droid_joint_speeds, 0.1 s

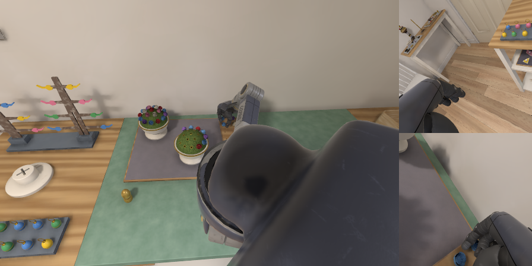R joints 73 49 3 54 25 -78 -49, 319 -732 55, 0 0 -100, 89 -46 0, 17, tips 15 25 125, 15 69 126, 6 44 74, -10 41 66, -21 40 59. L joints 83 72 -46 100 73 -98 3, 422 442 294, 0 0 -100, -100 0 0, 96, tips 15 12 123, 21 -106 124, 4 -106 125, -13 -107 122, -28 -104 102. Torso joints 530. Base. Head -60 43. Camera 73 -72 637, 36 -63 -68, -87 -50 0

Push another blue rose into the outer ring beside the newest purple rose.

[-0.01, -0.01, 0.00, -0.01, 0.00, 0.01, 0.00, 0.83, 0.000, 0.000, 0.000, 0.000, 0.000, 0.000, 0.000, 0.000, 0.000, 0.000, 0.000, 0.000, 0.000, 0.000, 0.000, 0.00, 0.00, 0.00, 0.00, 0.00, 0.00, 0.00, 0.00, 0.000, 0.000, 0.000, 0.000, 0.000, 0.000, 0.000, 0.000, 0.000, 0.000, 0.000, 0.000, 0.000, 0.000, 0.000, 0.000, 0.000, 0.000, 0.00, 0.00, 0.00]
